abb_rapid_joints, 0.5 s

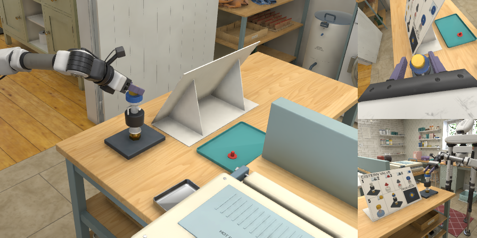R joints -36 91 74 131 128 79 -68, 708 -252 216, 71 -38 -59, -47 -88 0, 56. Torso joints 576. Base. Camera -331 -782 845, 79 29 -54, 36 -93 4
MoveAbsJ [-36.4,91.1,74.4,130.9,128.2,79.3,-67.9], vmax, fine, tool0;
g_MoveTo 56.2;
Set_torso [575.7];
Set_base [0.0,0.0,0.0];

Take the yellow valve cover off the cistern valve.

g_MoveTo 21.2;
